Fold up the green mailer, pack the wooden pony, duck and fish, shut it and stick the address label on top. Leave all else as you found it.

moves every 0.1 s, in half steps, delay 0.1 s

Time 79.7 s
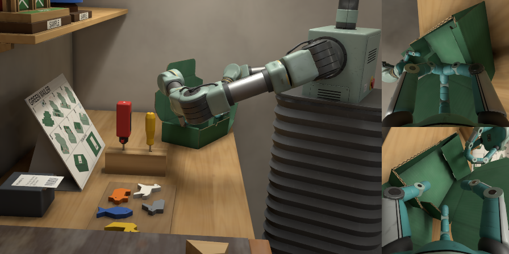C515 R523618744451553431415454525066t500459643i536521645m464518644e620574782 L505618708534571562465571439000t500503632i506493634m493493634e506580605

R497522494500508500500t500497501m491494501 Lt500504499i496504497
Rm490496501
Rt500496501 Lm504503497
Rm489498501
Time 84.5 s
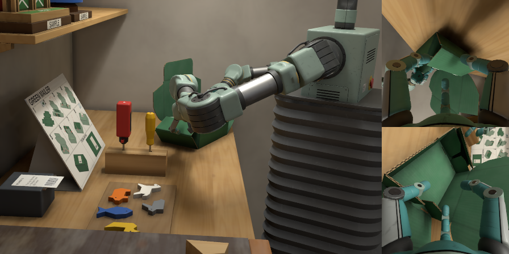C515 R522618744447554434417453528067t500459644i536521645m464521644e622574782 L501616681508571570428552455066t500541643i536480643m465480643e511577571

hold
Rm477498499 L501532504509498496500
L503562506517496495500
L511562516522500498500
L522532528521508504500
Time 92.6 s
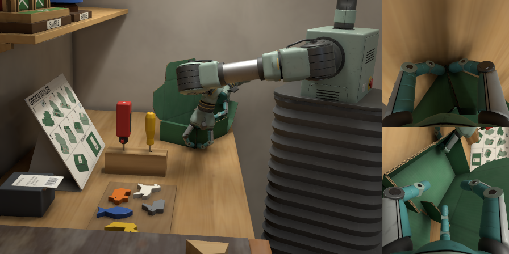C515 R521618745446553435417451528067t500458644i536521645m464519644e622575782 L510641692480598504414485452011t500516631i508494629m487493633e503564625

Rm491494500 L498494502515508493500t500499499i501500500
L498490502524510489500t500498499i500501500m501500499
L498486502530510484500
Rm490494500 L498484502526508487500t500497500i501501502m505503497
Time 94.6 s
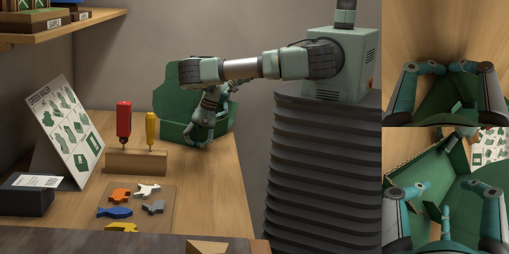C515 R521618744447553435417452528067t500459644i536521645m464521644e622575782 L509639693473596496415474454008t500516633i507497629m489496632e504561631

hold
hold
Lt500481483i482509483m522508484
hold
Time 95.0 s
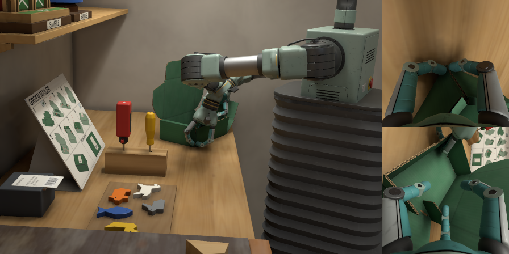C515 R521618744447553435417452528066t500459644i536521645m464521644e622575782 L509639693469594489417468454008t500515633i507497628m489496631e506559637

Rm490495501
Rt500497501 L500498500498500500500t500483484i484509485m520507486
L500500498500502488500t500485486i486507488m517505490
L498502498501506473500t500486487i488506490m515504492
L498502498502506467500t500487488i490505491m513502493
Rm490494500 L498500498502504469500t500490491i494503495m509499497
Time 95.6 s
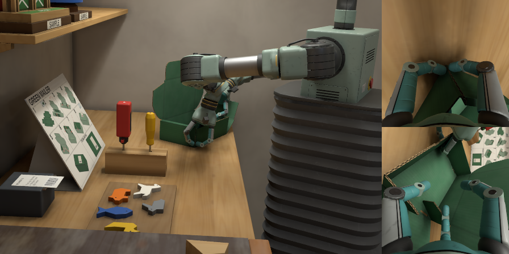C515 R521618744447553434417452528067t500459644i536521645m464521645e622575782 L509640693475596490415473455008t500515633i507497629m488495632e505560635

L500500500503502473500t500491492i494504495
L500500500503500471500m510500496
L500502500499500465500t500490491i493506493m511501495
L500502500496500460500t500490492
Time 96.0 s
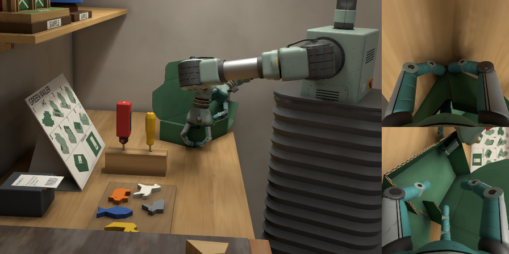C515 R521618744447553434417452528067t500459644i536521645m464521645e622575782 L509640692492599492411489456008t500515631i507495629m488495632e504562630

Rm490494499 L502502500492500459500t500491493m511500496
L502502502486500460500
L502502502483500465500
Rm490494500 L504504501482500469500
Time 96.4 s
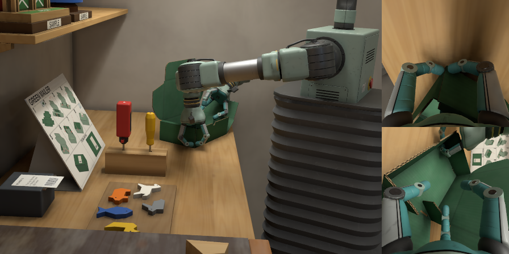C515 R521618744447553434417452528067t500459644i536521645m464521644e622575782 L509640692515598488411508456009t500514630i508493630m488495633e504564631

L504506501488500478500t500492495i491510490m512499495
L506510501491502485500
L506514501t500493496
L506518501
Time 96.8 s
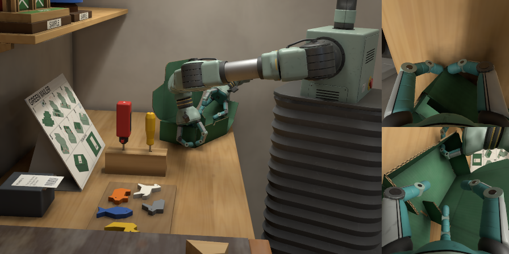C515 R521618744447553434417452528067t500459644i536521645m464521644e622575782 L509640692528594481413517454010t500514629i509492631m487495633e507564637

Rt500497500
L506518501t500494499i491507493m513505491
hold
hold
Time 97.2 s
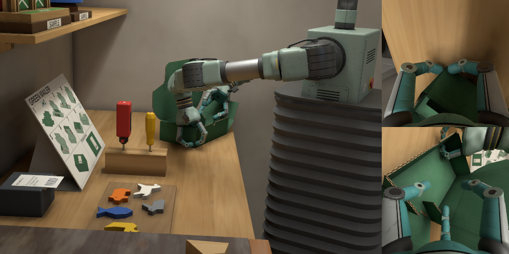C515 R521618744447553434417452528068t500459644i536521645m463521644e622575782 L509640692528594482413517454010t500514629i509492631m488495632e507564638

hold
L506520499t500494497i492507493m511504492
L506524499t500495498i493506495m510503494
Rm492493501 L506528499i494506495m509503494
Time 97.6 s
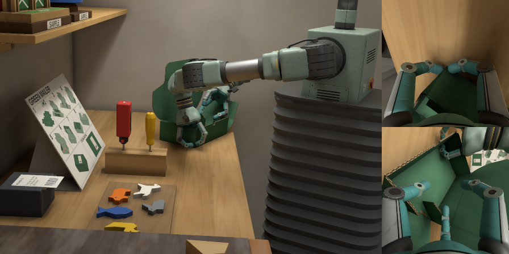C515 R521618744447553434417452528068t500458644i536521645m463521644e622575782 L509640692528594482413517454010t500515630i509492631m488495631e507564637

L506530499t500496499i494505496m508503495
Li495505496
Rm493492500 Lm506502496
Lt500496498
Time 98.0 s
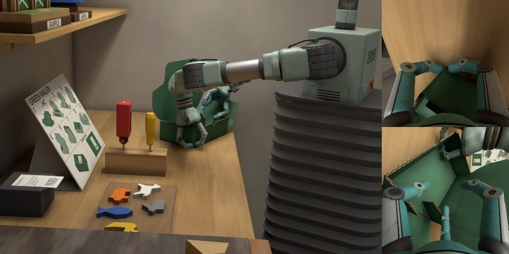C515 R522618744447553434417452528069t500458644i536521645m462522645e622575782 L509641693527595483413517454010t500515631i510493631m490495631e507565637

Li494505497
Rm494491499 Lm505502497
Rt500498500
Li494504496
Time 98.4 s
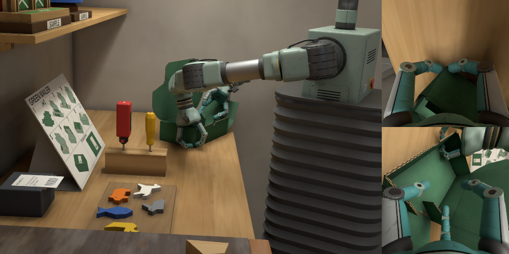C515 R521618744447553435417452528068t500458644i536521645m463522645e622575782 L509641693526595484413517454010t500515631i511493631m490495630e507565637

Rm494491499 Lt500497498
Rt500499500 L507528497
L509530496490502490500
L511532496487502486500
Rm494491500 L513536493485502485500
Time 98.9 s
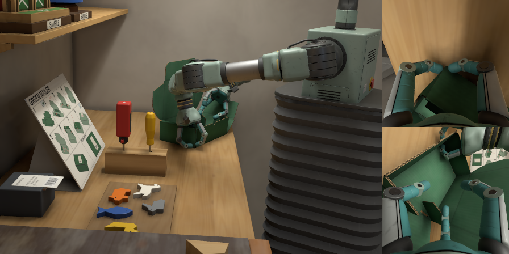C515 R521618744447553435417452529068t500458644i536521645m463521644e622575782 L509641693526595484413517454010t500515631i511493631m490495630e507565637

L513536493485504485500
hold
Rm495491500
hold
hold
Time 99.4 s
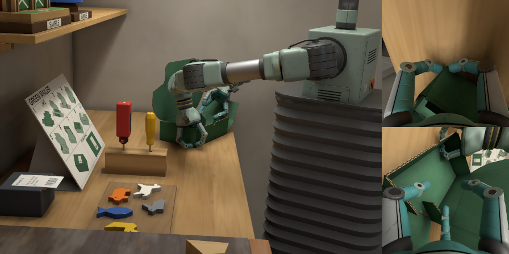C515 R522618744446553435417452528068t500458644i536521645m463521644e622575782 L509641693527595484413518454011t500516631i511493631m490496630e507565637

L509526496488502490500
L508514498493502493500
Rm495491500 L504504501495500497500
Rm495491500 L503496504498500498500
R506520497496498499500 L503494504
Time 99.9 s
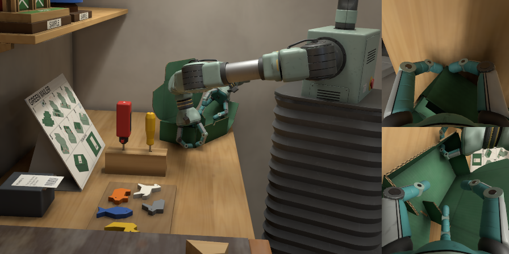C515 R521618744446553435417452529067t500458644i536521645m464521644e622575782 L509641693527595485413517454010t500516631i511493631m490496631e506565635

R503520495
R503520495498496500500
R501520496498496500500
R499520496498496500500t500499500m492492500
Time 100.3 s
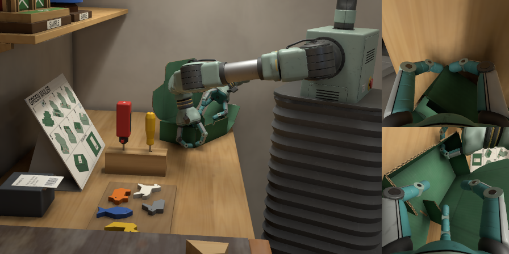C515 R521619745447553434417452528066t500458644i536521645m465520644e622575782 L509640693527595485413517454011t500516632i511494631m490496631e506565636

R499520496498496500500t500500499m492493500
Rt500501500m491494500
R501520496496498501500m490495500
Lt500495497i495502497
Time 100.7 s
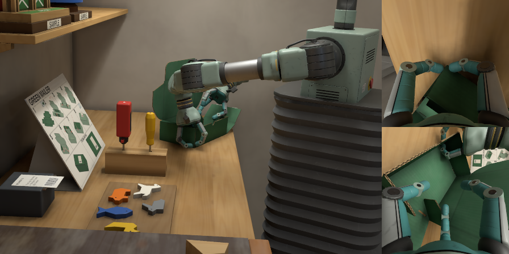C515 R520619744448554434417451526065t500458643i536521645m466519644e621575782 L509640693527595485413517454010t500516632i511494631m490496631e506565636

Rm489496500 L502496502500500500500
Rm488496500
hold
Rm487497500
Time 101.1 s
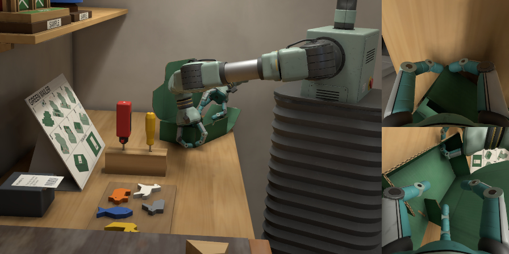C515 R520619744448554434417451526065t500459644i536521645m466519644e620575782 L509640693527595485413518453010t500516632i510494631m490496631e506565635

L504502501498502498500
L504508499495502497500
Rt500499501m486498501 L506514499493504497500
L506520497493504495500
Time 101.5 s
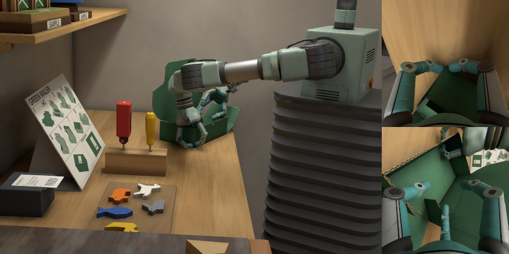C515 R520619744448554434417450526065t500459644i536521645m466519644e620575782 L509640693527595485413518454010t500516632i510494631m490496631e506565636

R504520497m486498501 L506524497493504495500
Rm486498500 L507528497491504494500
Rt500498500 L507530495
hold
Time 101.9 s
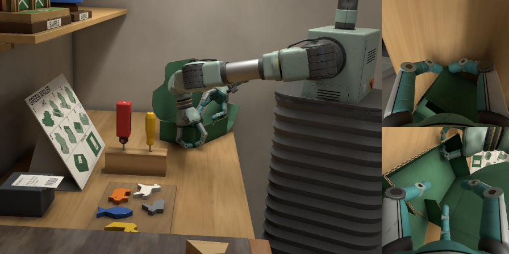C515 R520619744448553434417450525066t500460644i536521645m464520645e620575782 L509641693527595484413517454010t500516631i510493631m490495630e507565637

Rm487498500
Rt500497500
hold
hold
Rt500497500 L506512499495502495500
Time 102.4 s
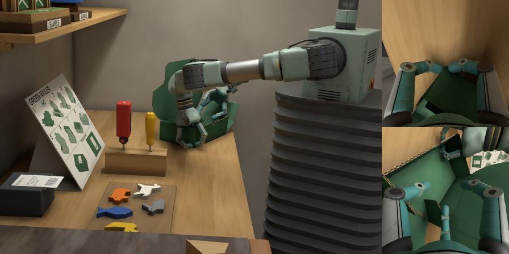C515 R520619744448553434417450525067t500459644i536521645m464520645e620575782 L509641693526595485413517454010t500515631i511493631m490495630e507565637

Rm488498499 L505500503500500498500
L503492504497500493500
L503488504493500485500
Rm486499500 L503488504490500480500
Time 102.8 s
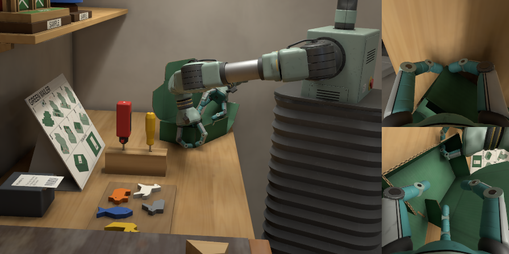C515 R520619744448554434417451526067t500458644i536521645m465520644e620575782 L509640693527595485413518454010t500516632i511493631m490495631e506565636

L505488503490500480500
L504500501490500482500
L504512501491500485500m508500495
L504522501491500487500
